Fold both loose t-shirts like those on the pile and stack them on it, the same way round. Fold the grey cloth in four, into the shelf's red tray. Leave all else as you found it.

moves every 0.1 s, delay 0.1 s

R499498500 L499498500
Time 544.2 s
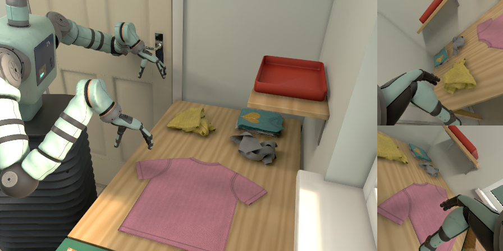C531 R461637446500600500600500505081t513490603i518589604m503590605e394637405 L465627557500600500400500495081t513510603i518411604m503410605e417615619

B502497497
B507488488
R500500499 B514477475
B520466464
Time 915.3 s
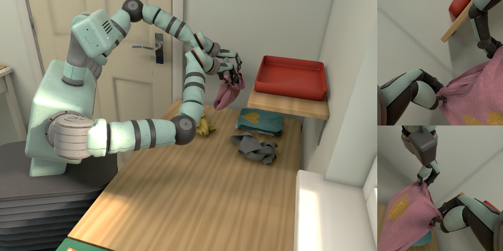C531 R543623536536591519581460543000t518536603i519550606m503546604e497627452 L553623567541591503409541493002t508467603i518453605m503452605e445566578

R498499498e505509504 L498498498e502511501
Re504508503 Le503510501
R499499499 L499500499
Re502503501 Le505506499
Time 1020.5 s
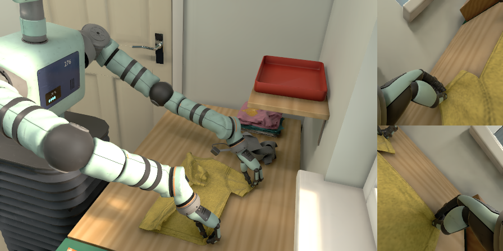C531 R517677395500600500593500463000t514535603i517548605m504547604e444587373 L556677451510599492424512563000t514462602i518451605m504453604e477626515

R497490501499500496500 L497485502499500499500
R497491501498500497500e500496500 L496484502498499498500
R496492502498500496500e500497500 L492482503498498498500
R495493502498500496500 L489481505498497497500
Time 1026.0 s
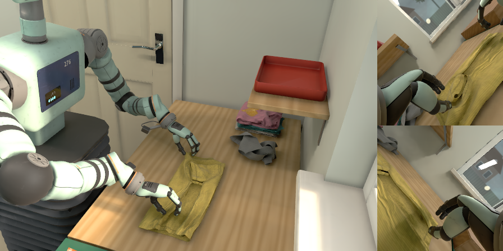C531 R491665407537593492590462479027t512520604i518559605m503559605e429594357 L504662473530594483418534547027t512480605i518441606m503440606e436654551

hold
R499498503500498500500 L500498501500501500500
R501496514499493502500 L505497503502505501500
R503495525498489503500t500499500 L511496505504510501500t500501500
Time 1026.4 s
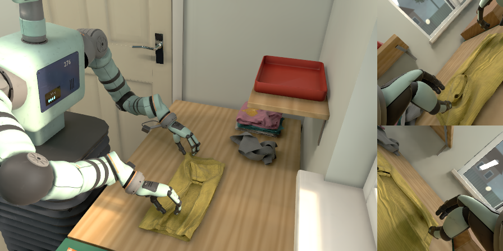C531 R491665409536593492591463482027t512520604i518559605m503559605e429593357 L504662473529594483419534548028t512481605i518441606m503440606e436653552

R505494531497487504500e517490514 L513495506504513501500
R505493532497486504500e518487515 L513494506503514501500
R504493531498486504500e516488515 L513494506503514501500
R503493531498486504500i500501500m500501500e516488516 L513494506504513501500i500499500
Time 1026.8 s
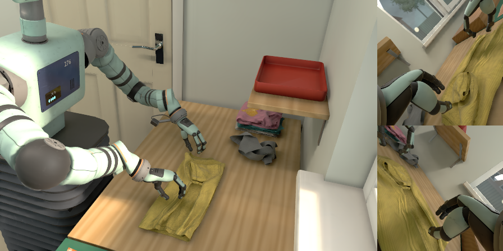C531 R493663422532595495595468502028t512519604i518559605m503559605e436589363 L510660475524596483430529565028t512481605i518441606m503440606e447646559

R503493531497486504500e516487518 L512494506504513501500
R504494531498486505500e515487518 L512494505504513502500
R504493531498486505500e515486520 L513494506504513501500
R504493530498486504500t500499500e515486522 L513494506504514501500m500499500
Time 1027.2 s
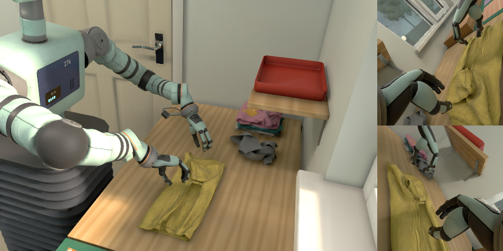C531 R495661436526597498594476524028t512519604i518560605m503560605e443584370 L516659478519597485444523580029t512481605i518440606m503440606e457635565

R504493530498487504500 L513494505504514501500
R504493531498487504500 L513494505504513501500
R504493531498486504500 L512494505504513502500
R504494531497486504500 L511495505504513501500
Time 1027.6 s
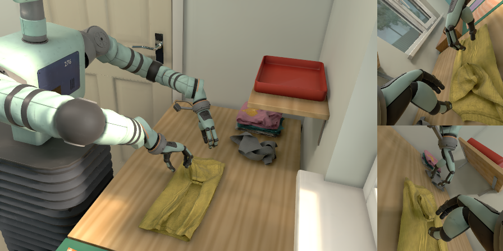C531 R497658450520598498588483544029t512518604i518560605m503560605e449578380 L522657481514598488462517591029t512481605i518440606m503439606e466625567

R505499531497486503500e512489531 L509501502503514500500
R506505531497485501500i500501500m500501500e511495533 L508506499502515499500t500501500i500499500
R507507531497485501500 L507509498501515498500
R507508530496485501500t500499500 L507509497501515498500
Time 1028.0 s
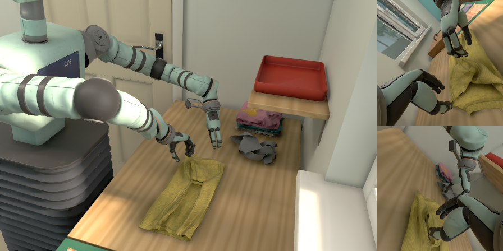C531 R499660465517599497576489564030t512518604i518561605m503561605e454573394 L527659482512599489483513598030t512482605i518439606m503439606e471621564

R506508531496485500500 L507510497502516499500
R506507531497485501500 L506509498502516499500
R506508530497485501500 L506509498502515498500
R506507529497486500500 L506508497501514498500
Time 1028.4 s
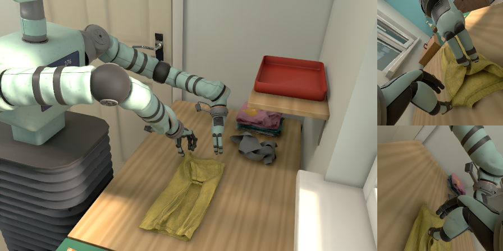C531 R503664479516599495559495580031t512518604i518561605m503561605e457572412 L530664481511599488508511599030t512482605i518439606m503439606e474622557

R503502518498492500500e498499532 L503504498501509499500
R500498505e501506504
Re503514485
Re503520479
